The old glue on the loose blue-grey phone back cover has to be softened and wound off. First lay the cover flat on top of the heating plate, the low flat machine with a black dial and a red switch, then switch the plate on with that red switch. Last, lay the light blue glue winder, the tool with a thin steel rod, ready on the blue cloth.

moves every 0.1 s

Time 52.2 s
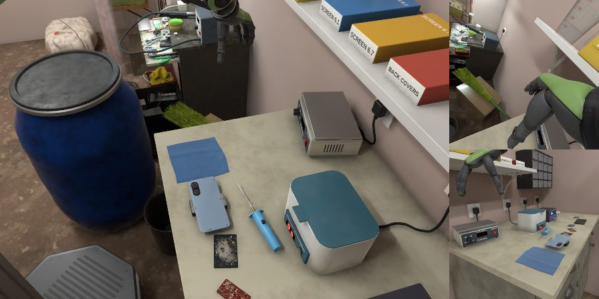C546 R505620461499600499549501587096t515488623i521606624m504606625r487607622e469517398

hold
R499503496500501500500
R499509489501502500500
R499515482501503501500
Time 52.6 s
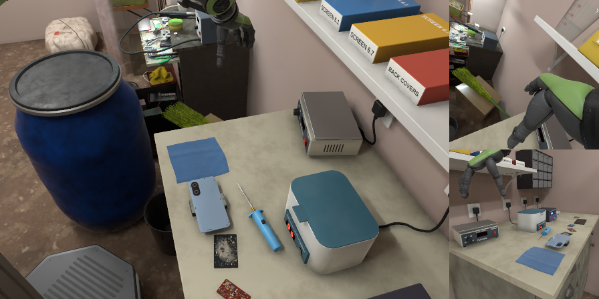C546 R505622458499600500550501586096t515488623i521606624m504606625r487607622e469518396

R499519476501504501500
R498523471501505501500
R496528466502507501500
R496531461501508500500
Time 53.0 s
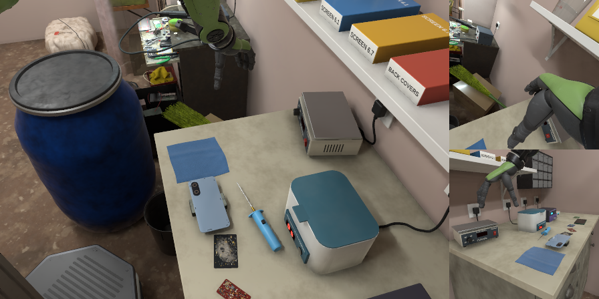C546 R504632446497600502557500582096t515488623i521606624m504606625r487607622e474524387

R497531458501509499500
R497531456500510499500
R495531457499510500500
R493530457499510500500
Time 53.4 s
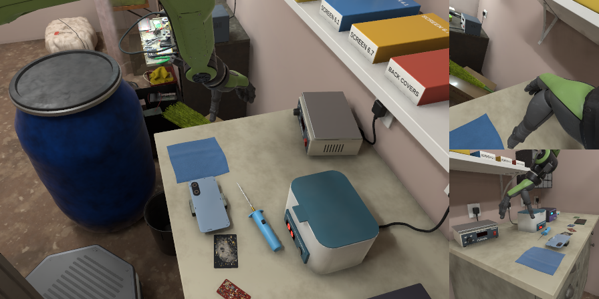C546 R503644430499600503567499574096t515488623i521606624m504606625r487607622e479534372

R491528456498511499500
R491527455498512498500
R491526454497512498500
R491524455496512499500
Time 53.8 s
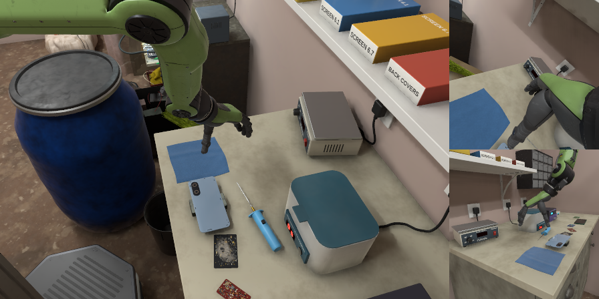C546 R499656408501600499580499560096t515488623i521606624m504606625r487607622e479544357

R491522455496512499500
R491520456496512499500
R491519456496512499500
R491516459496512499500
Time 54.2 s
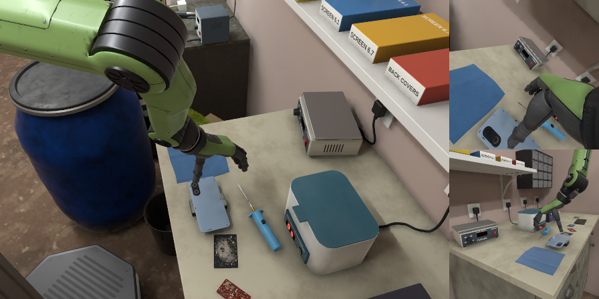C546 R496663392502600495588501548096t515488623i521606624m504606625r487607622e476553344

R492513463496511499500
R493511467497511499500
R495510470497510499500
R495508473498509499500
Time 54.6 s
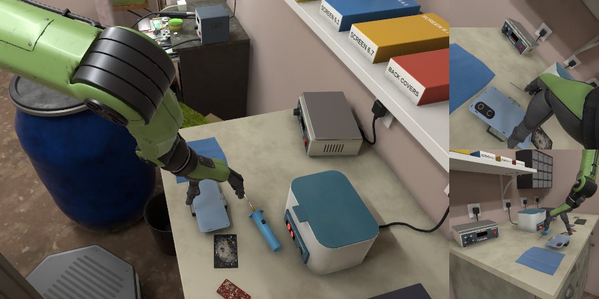C546 R493668377502599490594501533096t515488623i521606624m504606625r487607622e472558335

R496506477499509499500
R496504484500508499500
R498502491501506499500
R499501496501504500500
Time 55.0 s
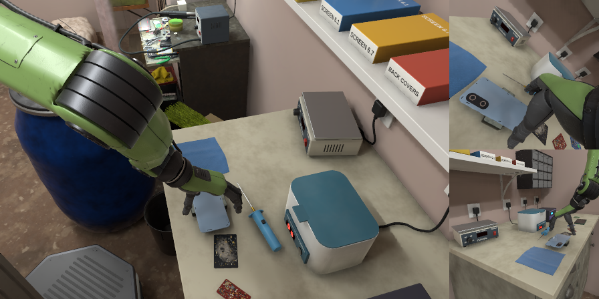C546 R492670370502599490598500521096t515488623i521606624m504606625r487607622e469561329

hold
hold
R500501501
R501503500501499502500e495504493
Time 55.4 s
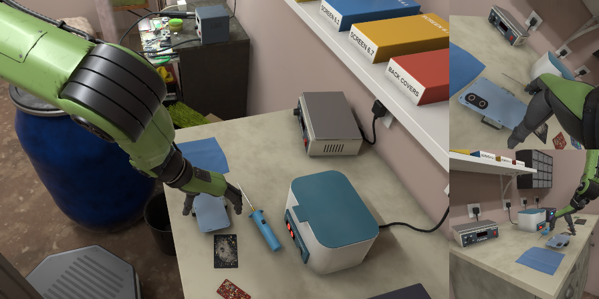C546 R492671370502599490598500521096t515488623i521606624m504606625r487607622e470560330

R501506499503498503500e490508486
R501509498504498503500e486512481
R501511498504498503500e484516480
R501510500503498502500
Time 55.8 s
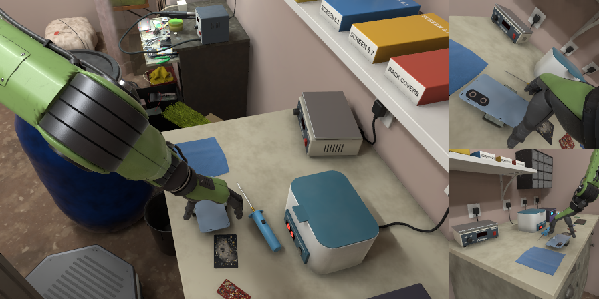C546 R492675369497600495597504524096t515488623i521606624m504606625r487607622e465565324

R501509501503498500500
R500508501
R499508500
R500506501501500500500
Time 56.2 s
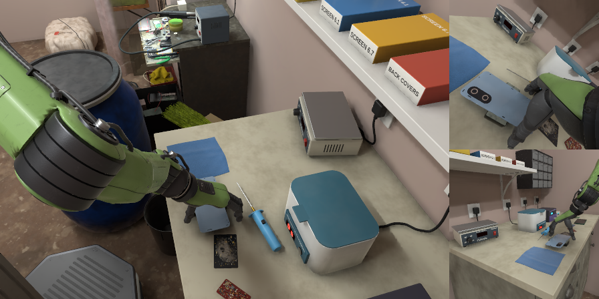C546 R492678369498600497597503525096t515488623i521606624m504606625r487607622e458573317

R500505502501500500500
R500503502
hold
R500500500500500500500
hold
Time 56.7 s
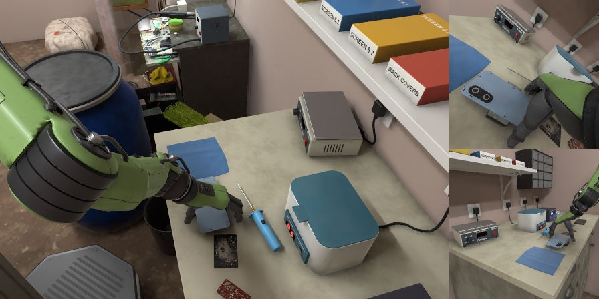C546 R492679370498600498597503526096t515488623i521606624m504606625r487607622e455576315

Rt500504501i500496501m500496500r500496500
Rt500511501i500488501m500488500r500488500
Rt500511501i500487501m500488500r500488500
Rt500513500i500489500m500488500r500488500
Rt500511500i500489500m500488500r500488500
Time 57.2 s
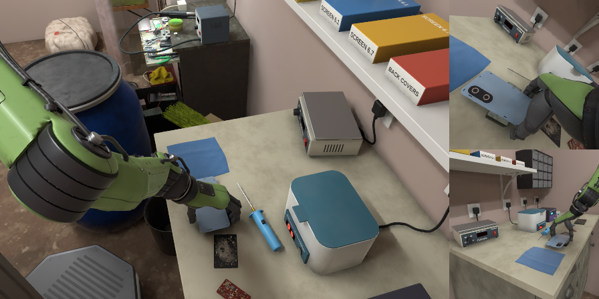C546 R492679370498600498597503525076t515501624i521591626m504593625r488593622e455576315

Rt500512500i500489500m500488500r500488500
Rt500501500i500499500m500488500r500501500
Rt499506500i500501500m500501500r500501500
Rt499514500i500497500r500499500
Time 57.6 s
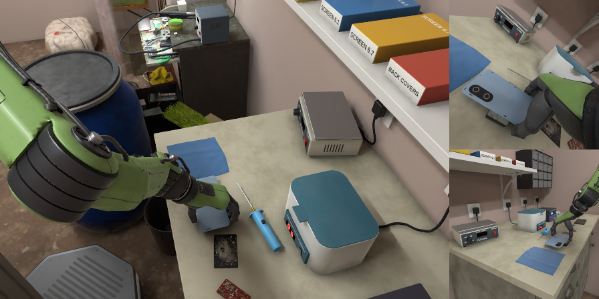C546 R492679370498600498597503525064t515505624i521587626m504581626r487588622e455576315

Rt501519499i500491499m500503499r500498500
Ri500489500m500497499r500497500
Rt501517498i500486499m500494499r500497500
Rm500494500r500497500
